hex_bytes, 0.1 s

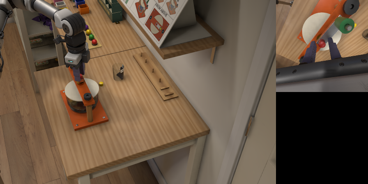R -212 859 1044, 0 100 0, 27 0 96, 32. Base. Camera 1028, 1 67 74, 100 -2 0

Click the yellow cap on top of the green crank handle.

800800800800800800B62800800800
